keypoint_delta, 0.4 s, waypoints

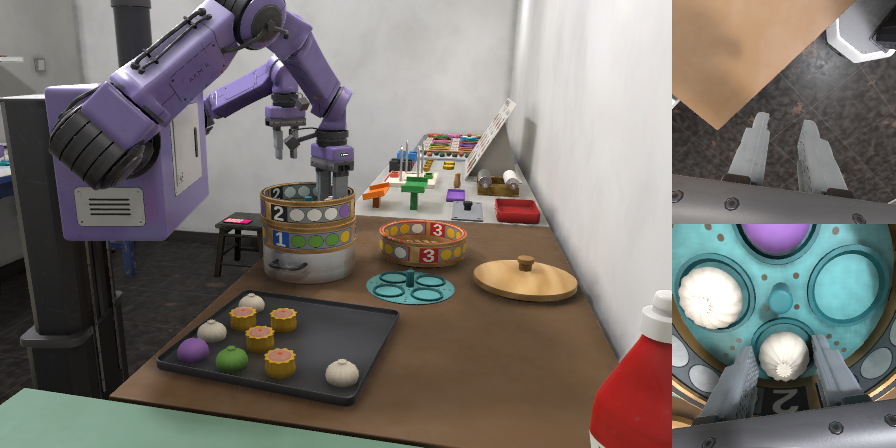R -8 271 1150, 0 100 0, -53 0 85, 51. L -129 212 1442, 0 100 0, -92 0 -40, 29. Base. Camera 1303, 0 27 96, 100 0 0

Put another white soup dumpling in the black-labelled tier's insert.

R500477499500501500500501500 L500500500 B500500500
